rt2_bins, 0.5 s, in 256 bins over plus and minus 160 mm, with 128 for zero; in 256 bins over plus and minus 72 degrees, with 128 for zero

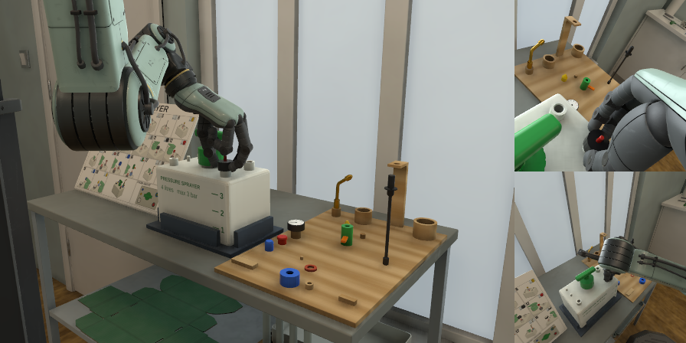R 169 428 184, 4 17 -98, 96 -29 -1, 24, tips 19 32 148, 31 74 150, 8 75 150, -13 51 68. Base. Camera 301 -458 385, -7 97 -24, 100 7 -1

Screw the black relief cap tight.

0 128 128 128 128 128 133 192 126 119 130 129 135 130 128 134 130 128 128 128 128 128 128
